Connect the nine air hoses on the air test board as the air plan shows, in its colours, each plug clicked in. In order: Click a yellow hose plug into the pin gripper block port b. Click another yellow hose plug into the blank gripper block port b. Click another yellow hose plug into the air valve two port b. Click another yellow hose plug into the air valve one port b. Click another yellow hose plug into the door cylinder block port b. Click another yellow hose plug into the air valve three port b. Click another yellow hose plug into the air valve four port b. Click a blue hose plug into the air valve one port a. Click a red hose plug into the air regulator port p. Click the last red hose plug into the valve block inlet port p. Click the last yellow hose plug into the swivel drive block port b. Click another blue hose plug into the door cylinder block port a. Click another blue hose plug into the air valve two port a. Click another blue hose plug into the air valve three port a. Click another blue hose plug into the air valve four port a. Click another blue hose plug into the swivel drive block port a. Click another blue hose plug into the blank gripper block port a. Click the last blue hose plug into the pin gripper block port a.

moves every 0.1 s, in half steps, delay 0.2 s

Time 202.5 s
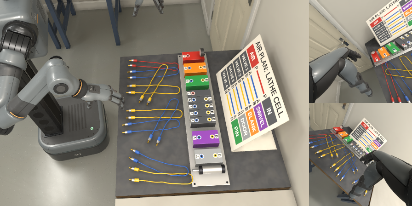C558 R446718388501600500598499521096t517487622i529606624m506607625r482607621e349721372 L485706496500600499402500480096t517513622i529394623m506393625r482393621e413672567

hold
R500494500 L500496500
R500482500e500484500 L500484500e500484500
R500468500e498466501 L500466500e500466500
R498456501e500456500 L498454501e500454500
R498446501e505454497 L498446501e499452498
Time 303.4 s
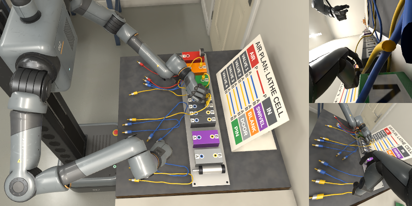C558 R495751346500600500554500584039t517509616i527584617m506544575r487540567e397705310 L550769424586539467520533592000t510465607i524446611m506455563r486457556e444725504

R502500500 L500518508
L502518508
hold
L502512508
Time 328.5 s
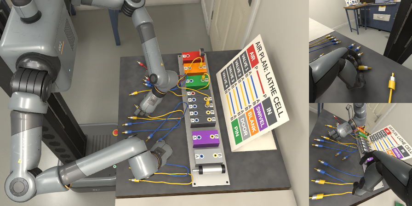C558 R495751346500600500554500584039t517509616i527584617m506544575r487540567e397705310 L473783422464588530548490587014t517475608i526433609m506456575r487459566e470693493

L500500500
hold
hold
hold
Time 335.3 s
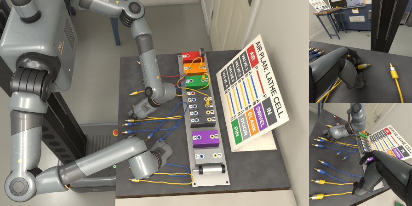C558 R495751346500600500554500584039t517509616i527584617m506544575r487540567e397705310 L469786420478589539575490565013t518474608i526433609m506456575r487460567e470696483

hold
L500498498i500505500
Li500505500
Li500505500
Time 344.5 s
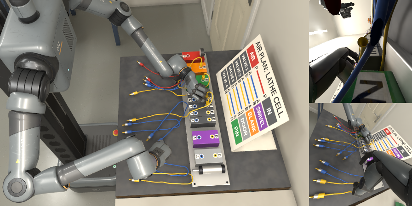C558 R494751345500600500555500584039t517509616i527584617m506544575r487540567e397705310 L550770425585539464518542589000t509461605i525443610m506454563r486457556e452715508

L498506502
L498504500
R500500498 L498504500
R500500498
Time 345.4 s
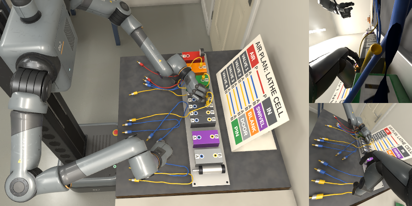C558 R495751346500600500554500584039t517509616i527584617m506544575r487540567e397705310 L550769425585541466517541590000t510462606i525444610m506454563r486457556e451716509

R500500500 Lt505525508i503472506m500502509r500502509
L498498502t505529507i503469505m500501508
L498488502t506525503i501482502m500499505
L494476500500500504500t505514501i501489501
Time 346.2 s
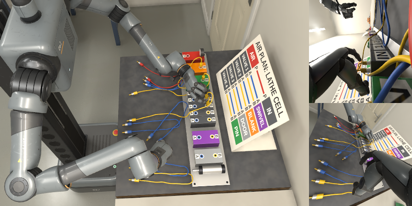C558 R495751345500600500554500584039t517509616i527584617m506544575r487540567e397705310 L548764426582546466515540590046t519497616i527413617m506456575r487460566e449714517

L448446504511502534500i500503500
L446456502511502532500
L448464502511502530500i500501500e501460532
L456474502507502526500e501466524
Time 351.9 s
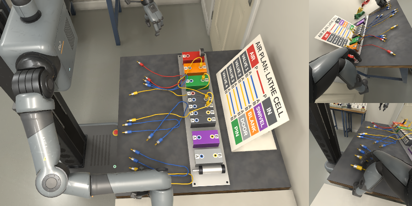C558 R474783331453588495508510599039t517509616i527584617m506544575r487540567e415710315 L489755521500600500440500580039t517492616i527416617m506456575r487460566e407654556

Rt500500499i500499499
R498502502t500505493i500495493
R498504504i500495493
R498506506t500505494i500495494
R498504506t500504497i500495498
R498504504t500505498i500495499
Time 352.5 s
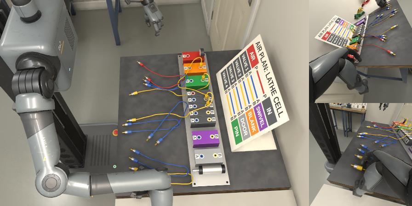C558 R473784331453588495508510599031t517514609i527579610m506544575r487540567e415710315 L489755521500600500440500580039t517492616i527416617m506456575r487460566e407654556

R498504504t500504499i500495500
Rt500505500i500495500
R498502502i500495500
R498500502t500503500i500495500
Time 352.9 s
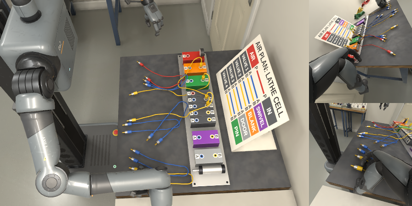C558 R473785332453588495508510599023t517519607i526573609m506544575r487540567e415711315 L489755521500600500440500580039t517492616i527416617m506456575r487460566e407654556

R498500504t500502500i500495500
Rt500502500i500495500
R498500502t500503500i500495500
R498500502t500503500i500495500
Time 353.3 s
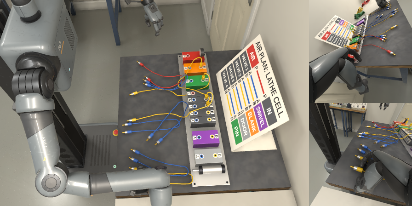C558 R473785333453588495508510599016t518522608i526566609m506544575r487540567e414711315 L489755521500600500440500580039t517492616i527416617m506456575r487460566e407654556

R500500502t500504500i500495500
R500500502t500504500i500495500
R498500502t500504500i500495500
R498500502t500504500i500495500
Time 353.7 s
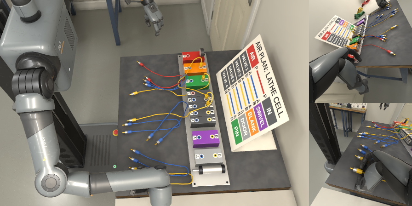C558 R472785333453588495508510599009t518527608i525560609m506544575r487540567e414711315 L489755521500600500440500580039t517492616i527416617m506456575r487460566e407654556

Rt500504500i500495500
Rt500504500i500495500
Rt500502498i500496497
Rt501511494i499489492m500500498r500500497
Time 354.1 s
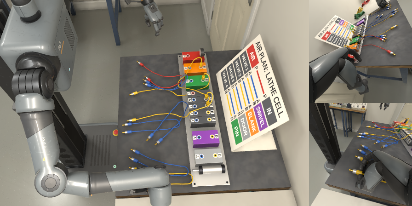C558 R472785334453588495508510599003t518530608i525556610m506544575r487540567e414711315 L489755521500600500440500580039t517492616i527416617m506456575r487460566e407654556

Rt503519489i499483486m500500497
Rt504522489i499481486r500500497
Rt504520491i499482488m500500497r500500497
Rt504515493i499486491m500500497r500500497
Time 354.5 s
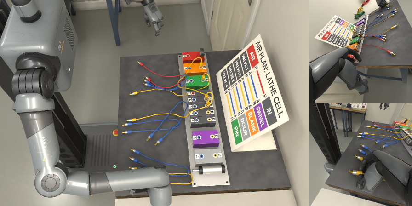C558 R472785333453588495508510599002t516531607i525555609m506544572r487540564e414711315 L489755521500600500440500580039t517492616i527416617m506456575r487460566e407654556

R500500500t503511495i499489494m500500497r500500497
Rm500500497r500500497
Rm500500497
R500498500m500500497r500501497
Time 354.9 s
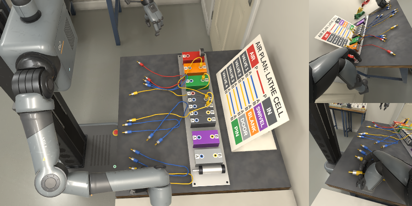C558 R472785333453588495508510599002t516531608i525554610m506544569r487540560e414711315 L489755521500600500440500580039t517492616i527416617m506456575r487460566e407654556

R502482500m500500497
R506462502502500498500
R514448504502502486500m500501498r500501499
R520442505501506476500
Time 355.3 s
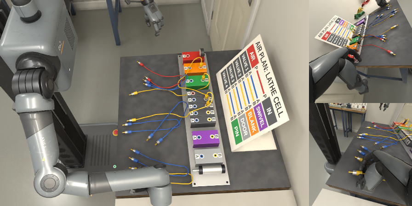C558 R473781334454589495508510599002t516531608i525554610m506544565r487541558e413709314 L489755521500600500440500580039t517492616i527416617m506456575r487460566e407654556

R530438509501508470500
R538440513501508466500
R547446514503508464500r500501499
R551454516503508466500t503512495i499488492
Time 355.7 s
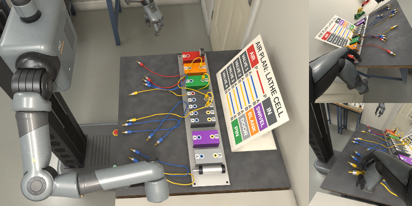C558 R480768336474597497515507599002t516531608i525554610m506545564r487542557e406705310 L489755521500600500440500580039t517492616i527416617m506456575r487460566e407654556

R551460516503508466500i499489492m500500499
R553464518503508466500t503511495
R553468518501506466500t503512495i499488492
R553470518501506464500
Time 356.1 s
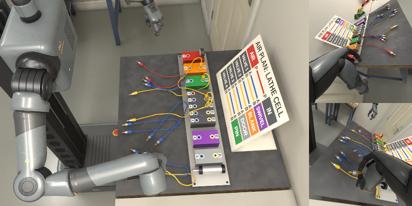C558 R492759340500600500521500598002t516531608i525554610m506545563r486543556e403705310 L489755521500600500440500580039t517492616i527416617m506456575r487460566e407654556

R553472520503508464500t504515493i499486490
R551474520503508464500t503512495i499488492
R553476518501508464500t504515493i499486490
R553480520501508464500t504517492i499484488
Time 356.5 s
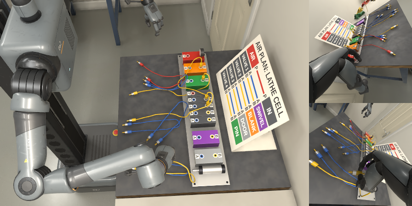C558 R505753344526597500526493596002t516531608i525554610m506545563r486543556e401709313 L489755521500600500440500580039t517492616i527416617m506456575r487460566e407654556

R553482522503508464500t505519490i499482486
R551482520503508464500t505521489i499481485
R551482520501508464500t505523487i498479483
R553484520501508464500
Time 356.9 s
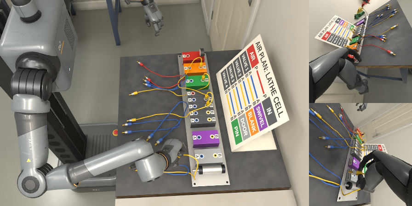C558 R517748348551586499528484595002t516531608i525554610m506545563r486543556e401715317 L489755521500600500440500580039t517492616i527416617m506456575r487460566e407654556

R553486520501508464500
R551490518501508466500t506523487
R553492518501506464500
R553494518503506464500
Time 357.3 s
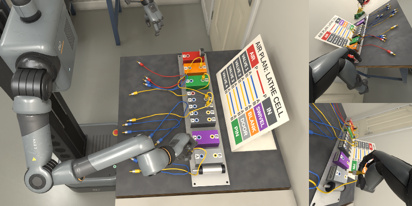C558 R529744352571570496529476593002t516531608i525554610m506545563r486543556e402721323 L489755521500600500440500580039t517492616i527416617m506456575r487460566e407654556

R553500516503508464500
R554508512501508466500
R560524510501506476500
R560540508502502486500
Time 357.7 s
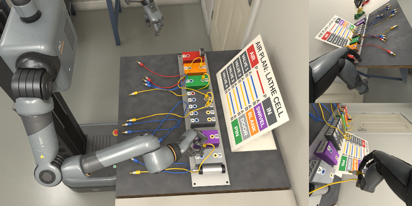C558 R542743355587550493526468591002t516531608i525554610m506545563r486543556e407727330 L489755521500600500440500580039t517492616i527416617m506456575r487460566e407654556

R544550504
R524550503500500498500
R508538502
R500524502t506522488i499480483
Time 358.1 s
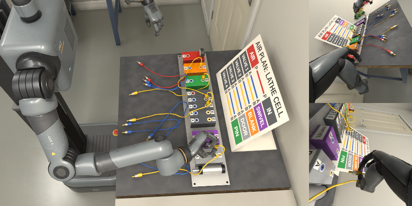C558 R552753356590544492525466590002t516531608i525554610m506545563r486543556e415729334 L489755521500600501440500580039t517492616i527416617m506456575r487460566e407654556

R498512500t505517491i499483487
R500504498t504513494i499487491m500500499r500501499
Rt504511495i499489492
hold
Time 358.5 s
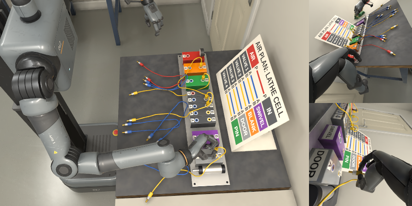C558 R552756356590544492525466591002t517531608i525554610m506545563r486543556e416730336 L489755521500600500440500580039t517492616i527416617m506456575r487460566e407654556

Rm500500501r500499500
hold
hold
hold
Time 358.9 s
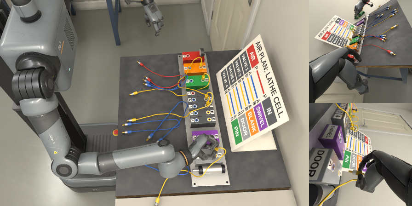C558 R552756356590544492525466591002t517531608i525554610m506545563r486543555e416730336 L489755521500600500440500580039t517492616i527416617m506456575r487460566e407654556

hold
hold
hold
hold
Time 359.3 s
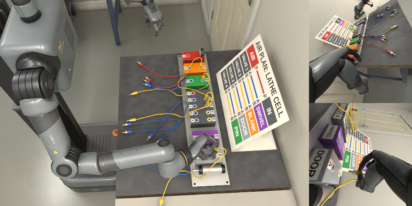C558 R552756356590544492525466591002t517531608i525554610m506545563r486543556e416730336 L489755521500600500440500580039t517492616i527416617m506456575r487460566e407654556

hold
hold
hold
hold
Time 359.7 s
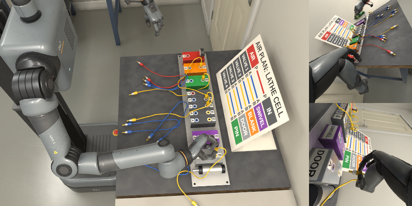C558 R552756356590544492525466591002t517531608i525554610m506545563r486543556e416730336 L489755521500600500440500580039t517492616i527416617m506456575r487460566e407654556

hold
hold
hold
R502508498498500500500
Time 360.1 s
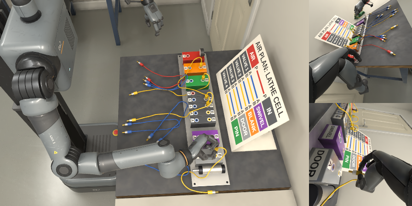C558 R552756356590544492525466591002t517531608i525554610m506545563r486543556e416730336 L489755521500600500440500580039t517492616i527416617m506456575r487460566e407654556

R506514498496500500500
R506518498496500498500
R506520498496500498500
R504520498496500500500
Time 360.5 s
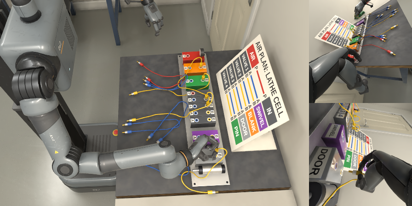C558 R553759356590543491525468591002t517531608i525554610m506545563r486543556e417731337 L489755521500600500440500580039t517492616i527416617m506456575r487460566e407654556

R500518500496500500500
R498518502
R498518500
R500512500
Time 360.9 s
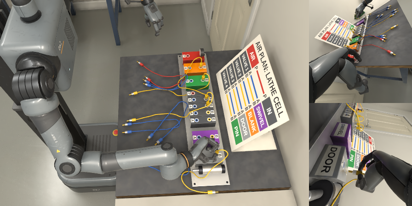C558 R553763356590543490525470592002t517531608i525554610m506545563r486543556e418731339 L489755521500600500440500580039t517492616i527416617m506456575r487460566e407654556

R500508500
hold
Rt504513494i499486490r500500501
Rt505516493i499484488
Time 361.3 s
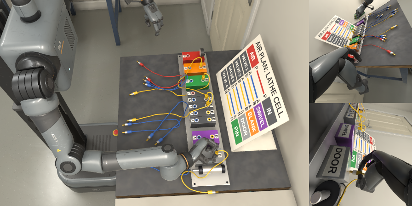C558 R553764356590542490525470592002t517531608i525554610m506545563r486543556e418732339 L489755521500600500440500580039t517492616i527416617m506456575r487460566e407654556

Rt505518491i499483486
R500506500t505521489i498480483
R500512498504500500500t506523487i499478481
R500520496508500500500
R498526494508500500500
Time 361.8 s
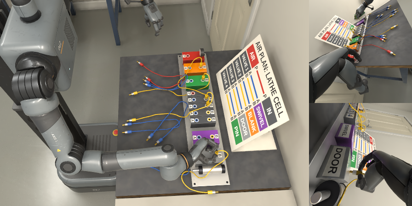C558 R553765356590542490525469592002t517531608i525554610m506545563r486543556e419732340 L489755521500600500440500580039t517492616i527416617m506456575r487460566e407654556

R498534492508500500500
R498542490506500502500
R498548488t506522488i499479483
R496550488
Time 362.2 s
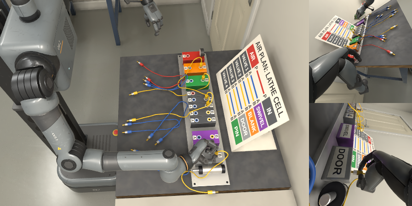C558 R553766355591541492524463590001t514533607i525555610m506545563r486543556e420733343 L489755521500600500440500580039t517492616i527416617m506456575r487460566e406654556

R496550488
R498542486
R495532484
R496516488 L504498494
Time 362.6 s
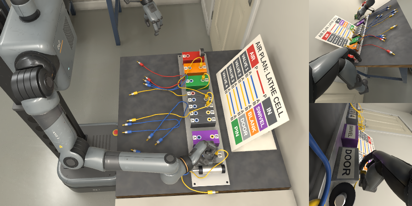C558 R554770356591541493524463590000t511536605i525556610m506545563r486543556e421734345 L488755522500600500440500580039t517492616i527416617m506456575r487460566e406655556

R496506494
R498500498
R498496502
R498496502
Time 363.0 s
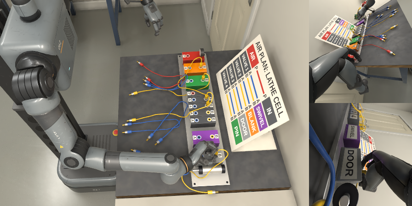C558 R554770356590542493525463590000t512536606i525556610m506545563r486543556e420734344 L489755521500600500440500580039t517492616i527416617m506456575r487460566e407655556

R498496502 L498500502
hold
hold
R498500500t506515493i499483488
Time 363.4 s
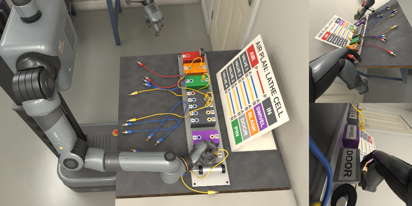C558 R554770356590543492525463590000t512536606i525555610m506545563r486543556e420734344 L489755521500600500440500580039t517492616i527416617m506456575r487460566e407654556

R498502500t502505498i499494497
R496502500t500499500i500501500 L498500502
R496500500t500499500
R498496500t501498500i500502500 L500500500
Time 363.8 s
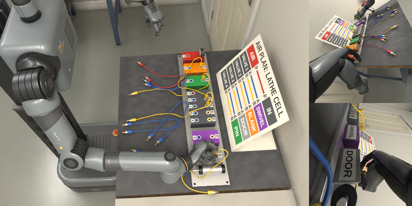C558 R553770356590542492525463590000t511535607i525556610m506545563r486543556e420734345 L489755521500600500440500580039t517492616i527416617m506456575r487460566e407654556

R498488500t501498500i500502500
R494474498498498504500t502494500i501507499m500499502r500499502e489488470 L500500498
R488460498498498510500t503489501i501511499m500499505r500499505e486476448
R478448499497494520500t503486501i501515499m500500506r500498506e484460429
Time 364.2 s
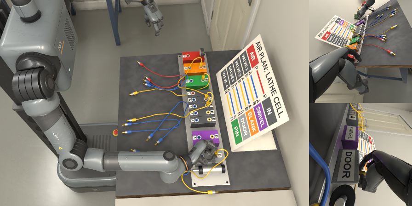C558 R553768356590543493525464590003t512533607i525558610m506545563r486543556e418733342 L489755521500600500440500580039t517492616i527416617m506456575r487460566e406654556

R466442499497492530500t503486503i501516501m500500506r500498506
R456442499497492534500t502485509i501515507m500500506r500499505
R448446502497490536500t502490506i501510507m500499505r500500504
R446454502497490534500t501494504i500506505
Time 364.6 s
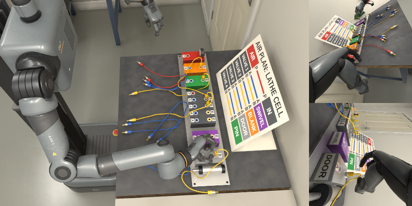C558 R547757356582558495526470592026t516517609i527575610m506544570r487540563e414723326 L489755521500600500440500580039t517492616i527416617m506456575r487460566e407654556

R446464500497492530500t500498501m500500502
R454474500497494526500t500499501
R464482499499494520500
R480490501500496512500
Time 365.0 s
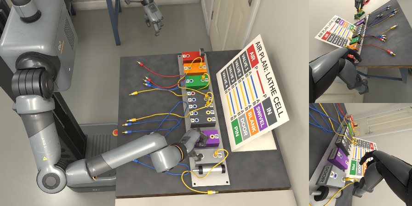C558 R534749357566575498526479594038t517509615i527584617m506544574r487541566e411715318 L489755521500600500440500580039t517492616i527416617m506456575r487460566e407654556

hold
hold
hold
R502500496504506500500t500503496i500497496
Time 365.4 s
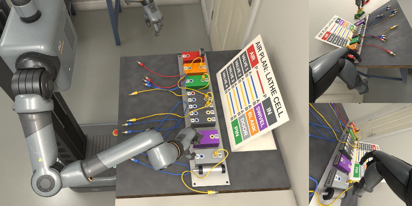C558 R530747357560580499525482595039t517509616i527584617m506544575r487541566e411713316 L489755521500600500440500580039t517492616i527416617m506456575r487460566e407654556

R504500490508512502500t500508492i499492492
R506502486512520502500t500512493i499488493
R507502482516526503500t500511495i499489496
R509502480518528503500t500509498
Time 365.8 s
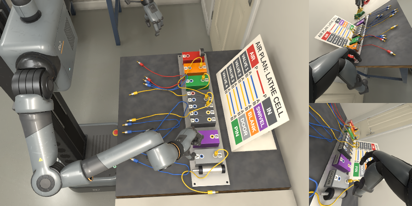C558 R531747356560580499531478592030t517514610i527578611m506544575r487541566e410715317 L489755521500600500440500580039t517492616i527416617m506456575r487460566e407654556

R511502478518530503500t500503500i499495500
R509504478518532503500t500501500i499496500
R509504478518532503500
R509504478518532503500t501502500
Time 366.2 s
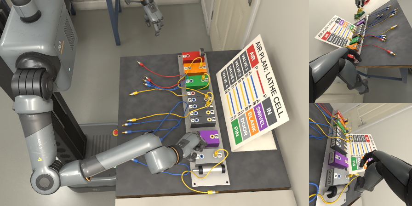C558 R533748351557582497551467580016t517523608i526568609m506544575r487541566e407719321 L489755521500600500440500580039t517492616i527416617m506456575r487460566e407654556

R509504478518532503500t500503500
R509504478518532503500t501501499i500498499e496540546
R509504478520532503500t500504498i499494498m500500498r500500498e498540550
R509504480520530503500t500500499i500499500m500500501r500499500e502536550
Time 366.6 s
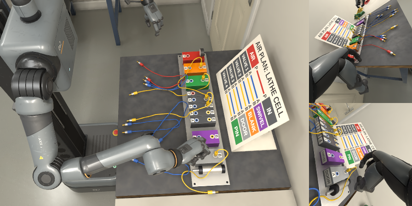C558 R535749346554584496569459560013t517525608i526566609m506544575r487541566e405727329 L489755521500600500440500580039t517492616i527416617m506456575r487460566e407654556

R509504480518530503500t500504499i500497499m500500499r500500499
R509504480518532503500t500500501i500503501m500500501r500500501
R509504478518532503500i500503501
R509506480518532503500r500500501
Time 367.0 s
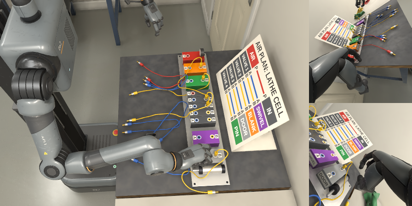C558 R537750341550586497581454535009t518528606i525562608m506544574r487540566e406734340 L489755521500600500440500580039t517492616i527416617m506456575r487460566e406654556

R509506480518532503500
R509506480518532503500
R507506480518532503500
R507506480518532505500
